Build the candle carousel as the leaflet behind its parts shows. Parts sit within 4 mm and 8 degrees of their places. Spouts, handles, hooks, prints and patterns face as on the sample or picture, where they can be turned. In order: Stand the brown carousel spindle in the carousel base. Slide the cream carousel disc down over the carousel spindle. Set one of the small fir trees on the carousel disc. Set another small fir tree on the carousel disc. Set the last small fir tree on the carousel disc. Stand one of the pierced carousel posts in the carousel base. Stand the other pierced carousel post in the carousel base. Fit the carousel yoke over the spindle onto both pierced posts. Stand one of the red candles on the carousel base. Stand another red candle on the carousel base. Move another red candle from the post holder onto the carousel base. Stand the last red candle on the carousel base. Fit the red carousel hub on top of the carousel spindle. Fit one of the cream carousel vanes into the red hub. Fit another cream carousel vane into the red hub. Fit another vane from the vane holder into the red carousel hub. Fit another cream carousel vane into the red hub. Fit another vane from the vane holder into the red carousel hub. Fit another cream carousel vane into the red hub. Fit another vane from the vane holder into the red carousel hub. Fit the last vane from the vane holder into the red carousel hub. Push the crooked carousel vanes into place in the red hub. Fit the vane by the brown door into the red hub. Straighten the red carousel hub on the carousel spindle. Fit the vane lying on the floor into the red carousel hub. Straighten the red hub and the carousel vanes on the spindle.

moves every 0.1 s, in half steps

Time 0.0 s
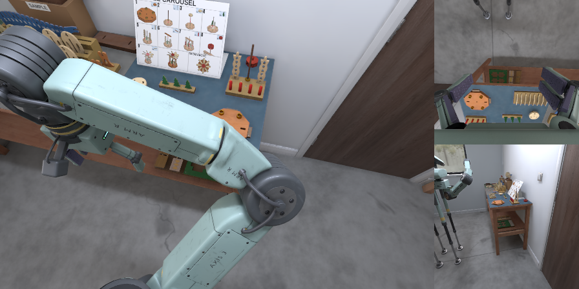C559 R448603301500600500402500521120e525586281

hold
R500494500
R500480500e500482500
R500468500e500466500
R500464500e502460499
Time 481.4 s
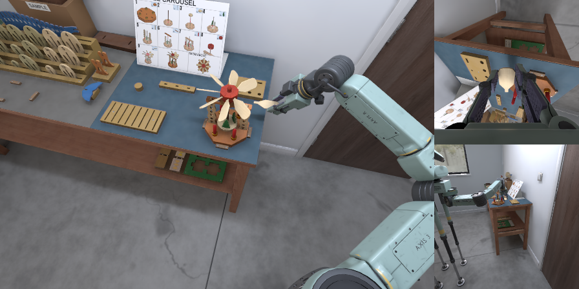C559 R556643376469586539477534409032e630613283

R494442456537496490500
R495442458537498492500
R493442458537498492500
R491444459535498491500
R481446462529498493500
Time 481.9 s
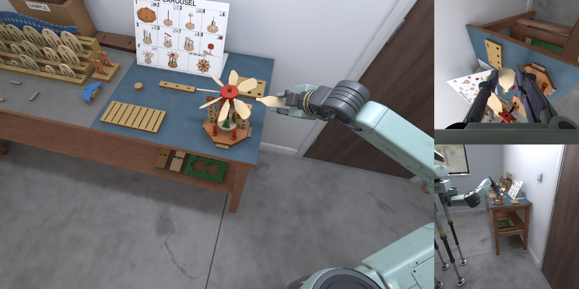C559 R554628364475571566483564425032e637609268

R467452469520498496500
R455468485
R450488501502500499500
R458498507
R471500507
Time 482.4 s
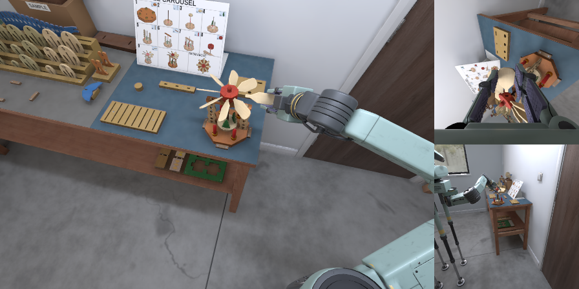C559 R544621361476565572485571431032e634602271

R484500503
R492500502
hold
hold
hold
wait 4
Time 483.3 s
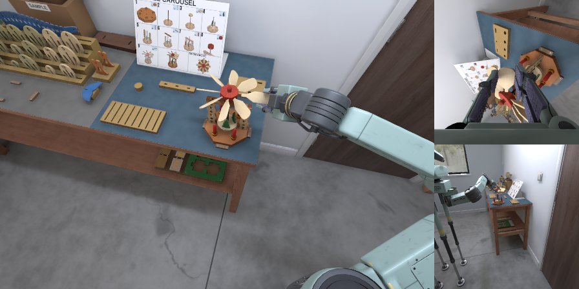C559 R541621362476565572485571431032e632602273

R493500498
R487500498
R485502499
R490502501
R492500501
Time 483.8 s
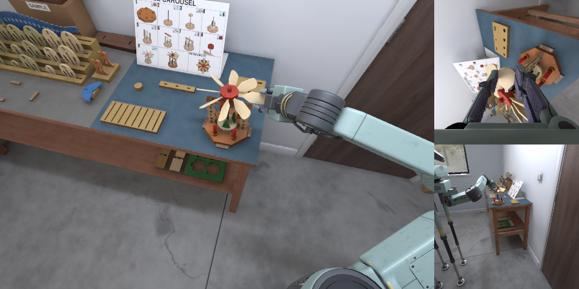C559 R539621362476565572485571431032e631601275

R492500502
hold
R498500501
hold
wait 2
R496500501
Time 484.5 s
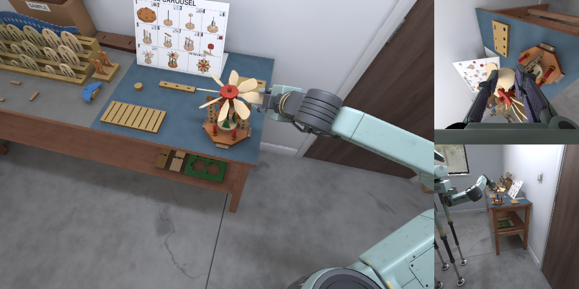C559 R538621362476565572485571431032e631600276

R492500501500502500500
R488500502
R488500502499502498500
R492500501
R494500500
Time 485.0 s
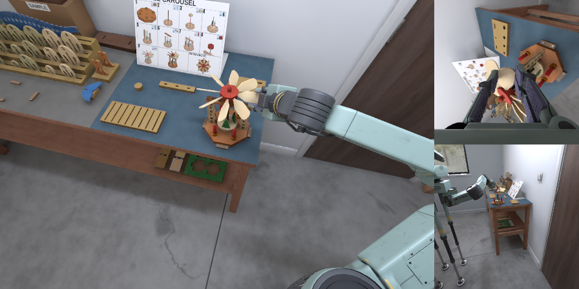C559 R535621362477565572485571431032e629598278

hold
hold
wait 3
R500502500500500500510
R500502500500500500508
hold
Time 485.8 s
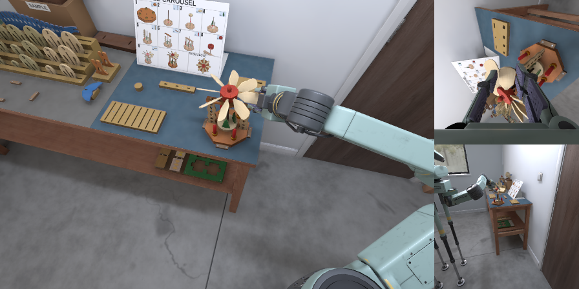C559 R535621362477565572485571431040e629598278

hold
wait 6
R502498499
R505496496
R510494491
R513492487
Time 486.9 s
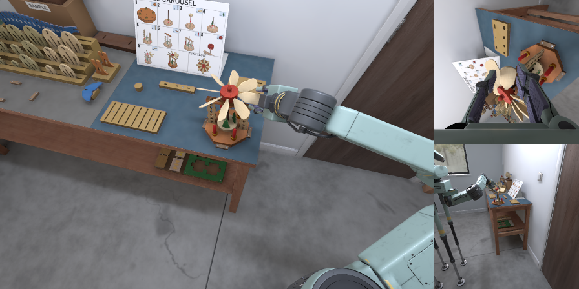C559 R536621361477565572485571431041e629598277

R516488484
R521484481
R521484481
R516488484
R510494491
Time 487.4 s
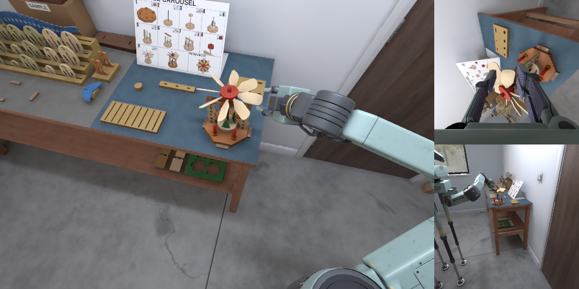C559 R541617357477565572484571431041e632599271

hold
R501498497
hold
hold
hold
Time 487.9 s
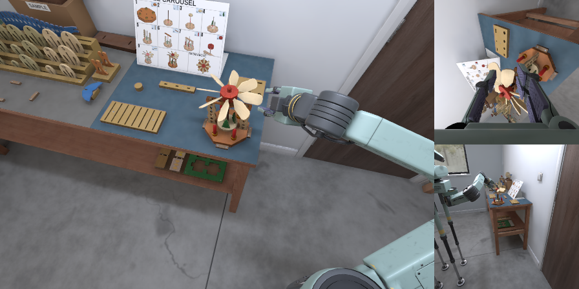C559 R541617356477565572485571431041e633599270

R495494504497500499500
R488486508493502498500
R482480510486504496500
R480476511479504494483
R477470514472506492500e446456555
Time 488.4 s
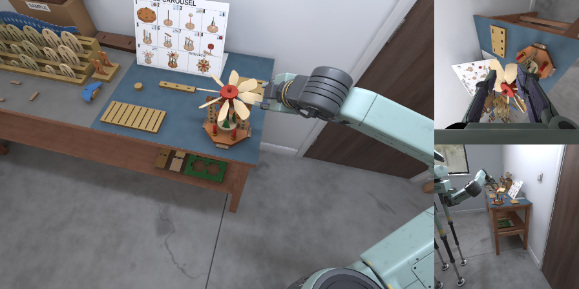C559 R538612358481574564485563424038e627592276

R473466515467508490500e433468574
R468466517465508490500e423482588
R466470517463508491500e415480582
R462476519462510491500e410468567
R459480517463510491500e406464553
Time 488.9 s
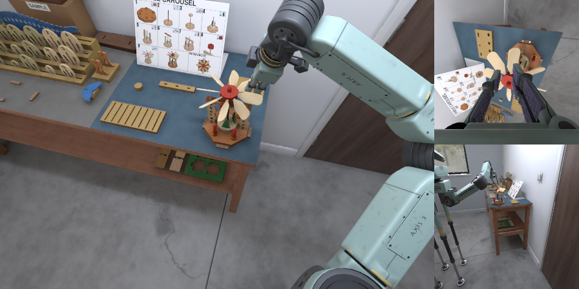C559 R529604363492593537483535408024e607585296

R457484518464508493500
R456492520464508493500
R457498522465510495500
R456502520467508494500
R458514520473506496500e414500532
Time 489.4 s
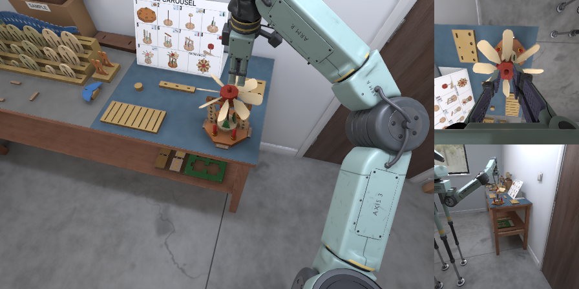C559 R517603368499600505477505403024e581580308

R462524519482504497500e438506522
R478526511
R491524505
R499516503
R501508502
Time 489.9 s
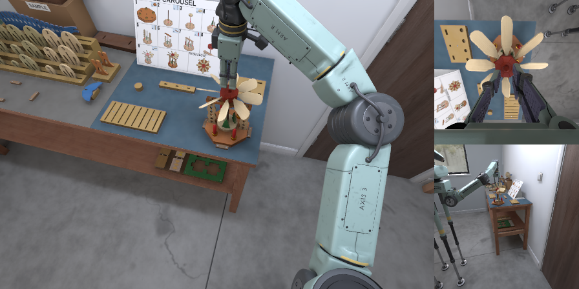C559 R513609370500600500476500403024e573582312

hold
hold
hold
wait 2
R501500491502498499500
R503498484503492497500
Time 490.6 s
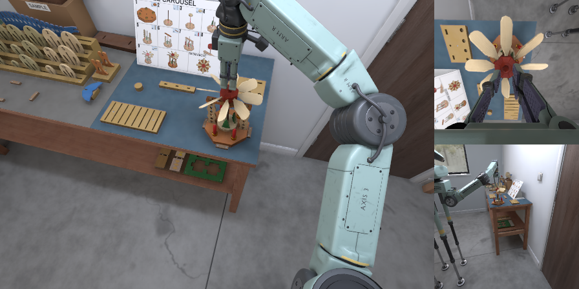C559 R514609369501600501477501403024e574582311

R505496484507484496500
R503496484511476494490
R505498482515472493500
R504498480517468493500
R505498482517466493500
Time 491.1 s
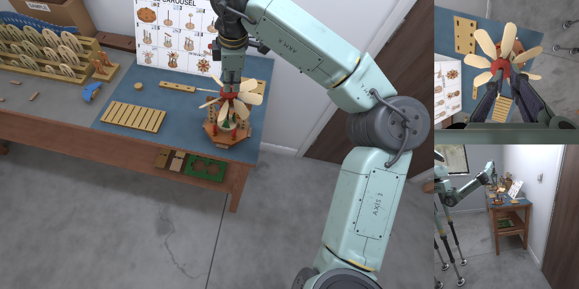C559 R515608364505599514502514401014e581580308

R505498482517466494500
R505500482518466496500
R504502480518466496500
R505502482518468498500
R502502480518468498500e544518488
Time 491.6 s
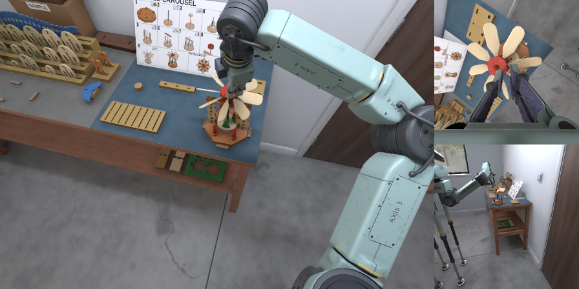C559 R516608359501595532531530410014e591580303

R503504482519466500500e542542501
R503504482518466503500e544552505
R505506482518466503500e545544496
R502506480518466503500
R502506480518466505500
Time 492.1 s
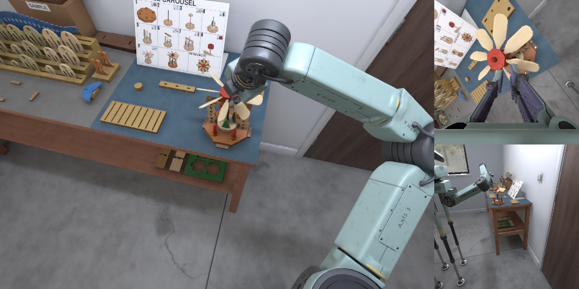C559 R516609354487588546556545430014e603590302

R503506482517466507500
R503508482517466507500
R503508482517466507500
R502508480516466510500e551550475
R502506480514466512500
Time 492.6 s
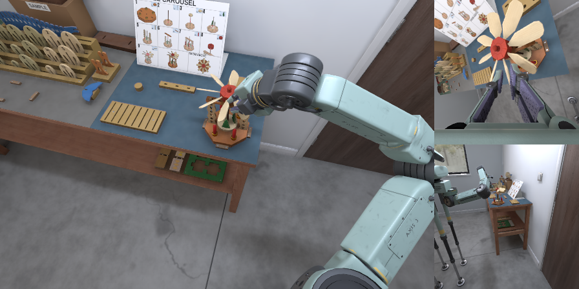C559 R517611349465578552570558458014e615602297

R502506480514466512500
R500508481514466512500
R499512484512470511500
R498516486509476510500
R492520496504484507500
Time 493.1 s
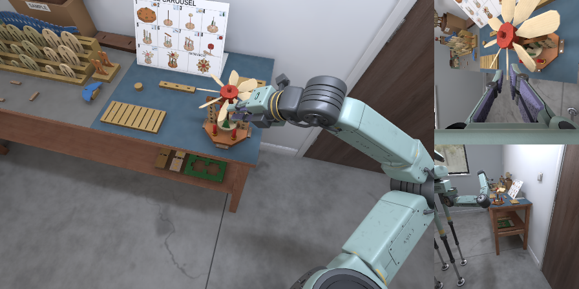C559 R517614345445568548571569484014e623620293

R490520507
R490514509
R496506506500500500500
hold
hold
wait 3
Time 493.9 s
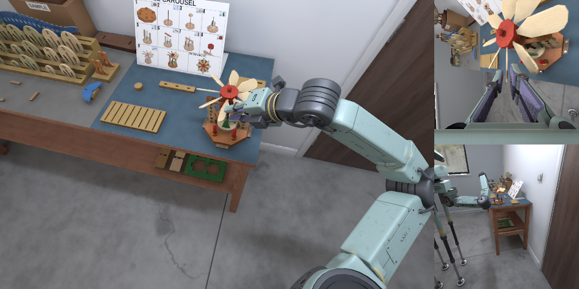C559 R515617346444568548571569485014e623623294

R503492495
R508482491499500498510
R510474493493500492500
R509470501487498485500
R501476516483496478500
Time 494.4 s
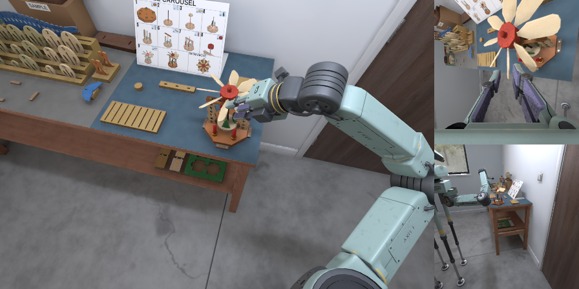C559 R517611346448574543576563482024e622616294

R497484528479496475500
R494490533479496473500
R495492535479496473500
R495494535478496471500
R495494535478496471500
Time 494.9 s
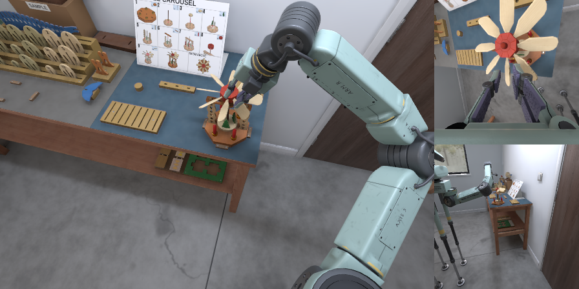C559 R516609354468592524589538475024e607600303

R495492535480496471500
R495494537480496471500
R495496535481496473500
R495500535483496472500
R494502533485498473500
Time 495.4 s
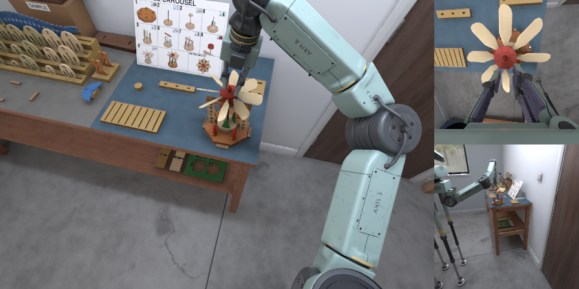C559 R515608364492600505596510475024e586589311

R495504531486498477500
R497508528491498486500
R497508522
R498506513
R498502507
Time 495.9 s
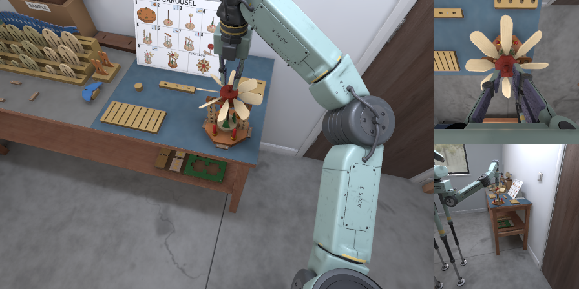C559 R514609369500600500597500475024e573587314

hold
hold
hold
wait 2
R501516502
R503530501
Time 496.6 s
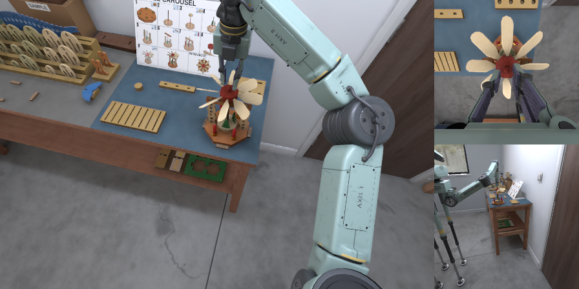C559 R513610370500600500597500475024e574587314

R503534501
R503526501
R500518500
R500512500
R500508500
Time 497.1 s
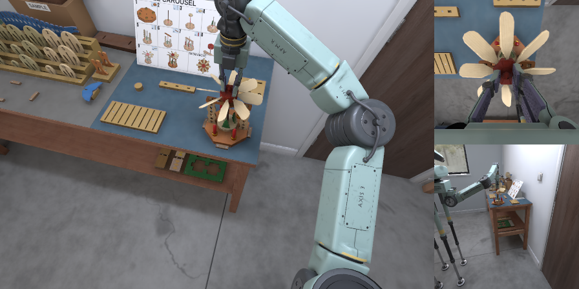C559 R514616370500600500597500475024e576590315

R500506500
R501506502
R503506501
R505506503
R505506503500498500500
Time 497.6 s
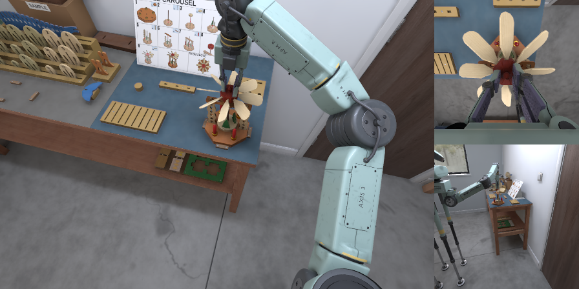C559 R514616370500600500597500475024e577590315

hold
R505506503
hold
R503506501
R500506500499500498500
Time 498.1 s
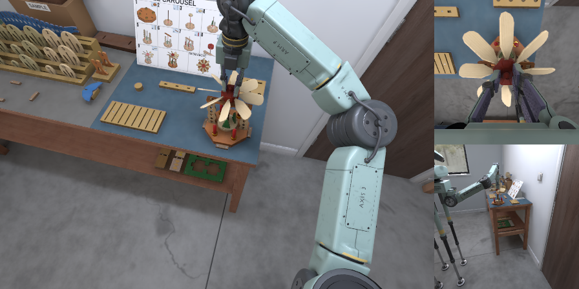C559 R515616370499600500597501476024e577591315

hold
R498506501
R498506501
R498504501
R500502500
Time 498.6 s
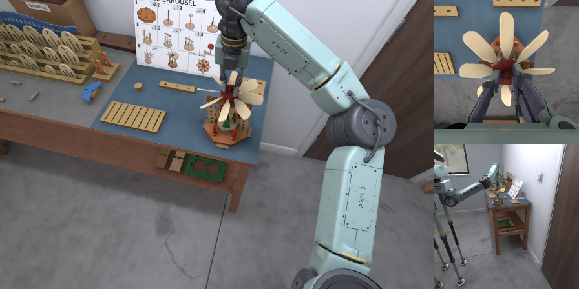C559 R514616370500600500597500476024e577590315

R500498500
R500496500
R500490500
R500484500
R498476501
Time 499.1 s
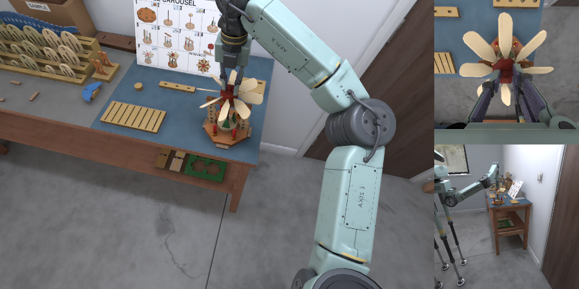C559 R515614370500600500597500476024e576589314

R498470501
R500474500
R502484499
R500492500
hold
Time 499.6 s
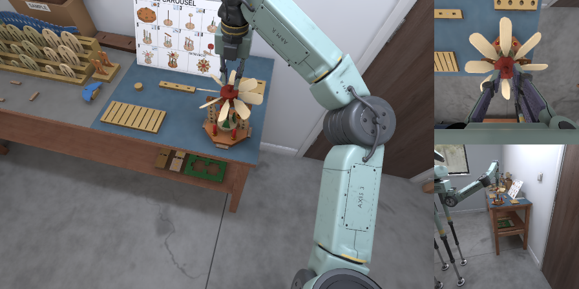C559 R514609370500600500597500476024e573587314

R500498500
hold
hold
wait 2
R501500491501500504500e515508501
R502498480505500509490
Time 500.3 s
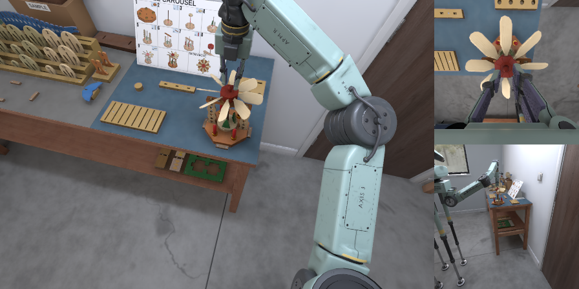C559 R514609369499600501597502476024e574587314

R502496474509502516500
R503496470513504521500
R504500465517504526500
R505500463520504529500
R507502462521504533500
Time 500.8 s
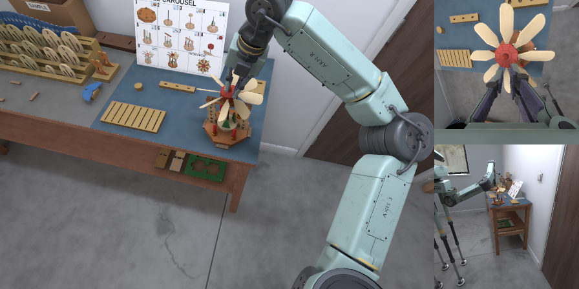C559 R515608360478596517593526475014e594592309

R507506462521504533500
R507510462521504533500
R505510463521504531500e575568465
R507512462521504531500
R507514464521504531500
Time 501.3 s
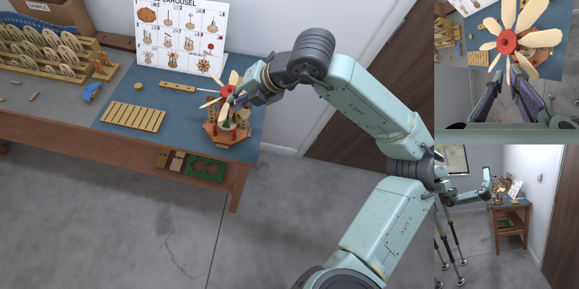C559 R517611350453580536580556480014e615607299

R506516467520504529500
R502518472516502524500
R494520487509502514500
R490520503504500505500
R490514507
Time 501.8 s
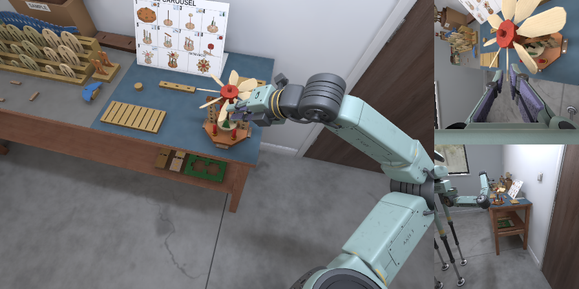C559 R516616346443568545571569485014e624621292

R495508504
hold
hold
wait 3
R496506506
R490512509501502502500
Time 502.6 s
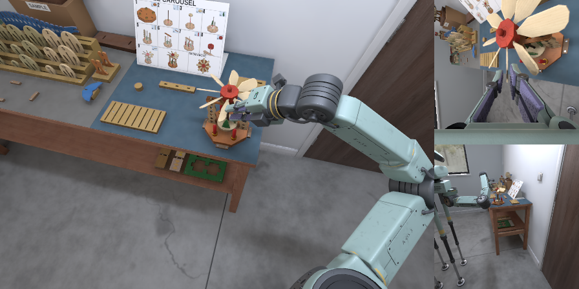C559 R516617347443568545571569485014e624622293

R488516514
R488518514501502502500
R490516514
R491512511
R494506506
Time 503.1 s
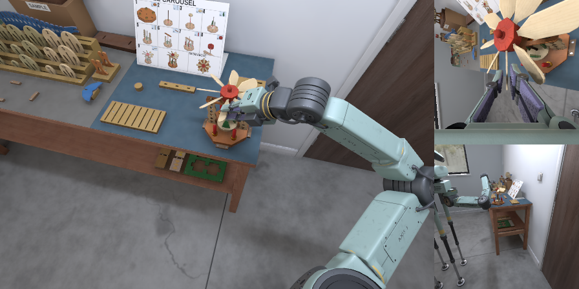C559 R513621350442567546570570485014e622624295

R497502503
hold
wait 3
R502500499500500500486
hold
hold
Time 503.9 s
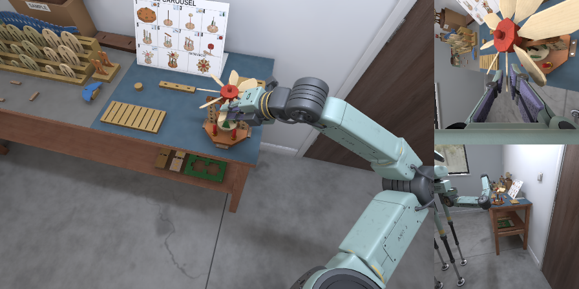C559 R513621351442567546570570485014e622624295

hold
hold
hold
hold
hold
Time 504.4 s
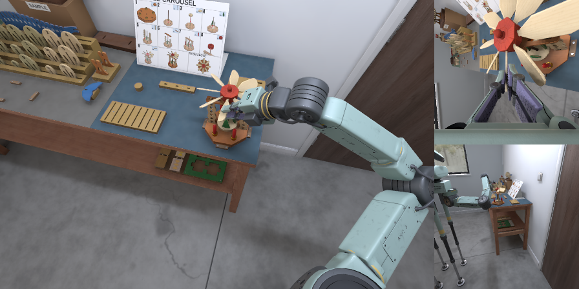C559 R513621351442567546570570485003e622624295

hold
hold
hold
hold
hold
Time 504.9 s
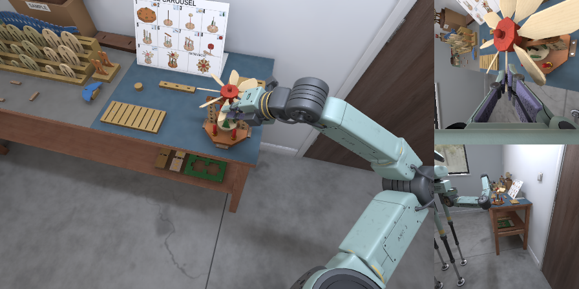C559 R513621351442567546570570485003e622624295

hold
R501500502498498501500
R501500502496498501500
R501498502496498501500
R503498501496498501500
R501500502496498501500
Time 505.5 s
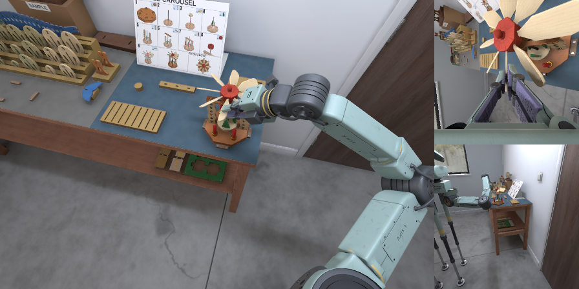C559 R513621351441568543569570484003e622624295

R501500502
R501500502
R501500504
hold
R501500502
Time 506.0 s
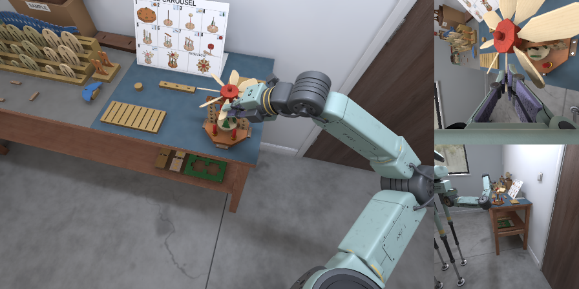C559 R513620352441568542569570484003e621624296

R501500502
hold
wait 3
R500500500500498500500
hold
R502500499500498500500
